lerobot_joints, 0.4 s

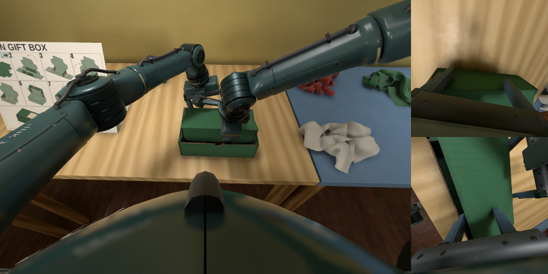R joints 108 19 -125 110 71 -59 10, 466 -66 112, 38 -1 -92, 92 -4 38, 59. L joints 76 -2 -83 33 88 -75 30, 600 -12 63, -1 -25 -97, -5 -97 25, 110. Torso joints 465. Base. Head 0 52. Camera 104 0 526, 62 0 -79, 0 -100 0
{"right_j1.pos": 107.8, "right_j2.pos": 19.1, "right_j3.pos": -124.7, "right_j4.pos": 110.0, "right_j5.pos": 71.3, "right_j6.pos": -59.0, "right_j7.pos": 9.9, "right_grip.pos": 53, "left_j1.pos": 76.0, "left_j2.pos": -2.3, "left_j3.pos": -82.8, "left_j4.pos": 33.3, "left_j5.pos": 88.3, "left_j6.pos": -75.1, "left_j7.pos": 30.4, "left_grip.pos": 100, "t1.pos": 465.0, "forward.pos": 0.0, "left.pos": 0.0, "turn_left.pos": 0.0, "pan.pos": -0.1, "tilt.pos": 52.0}

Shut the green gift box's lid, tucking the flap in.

{"right_j1.pos": 107.6, "right_j2.pos": 19.1, "right_j3.pos": -124.7, "right_j4.pos": 109.6, "right_j5.pos": 71.9, "right_j6.pos": -58.8, "right_j7.pos": 9.3, "right_grip.pos": 58, "left_j1.pos": 76.0, "left_j2.pos": -2.4, "left_j3.pos": -82.8, "left_j4.pos": 33.1, "left_j5.pos": 88.3, "left_j6.pos": -75.2, "left_j7.pos": 30.1, "left_grip.pos": 100, "t1.pos": 464.9, "forward.pos": -0.1, "left.pos": 0.1, "turn_left.pos": 0.0, "pan.pos": 0.0, "tilt.pos": 51.9}
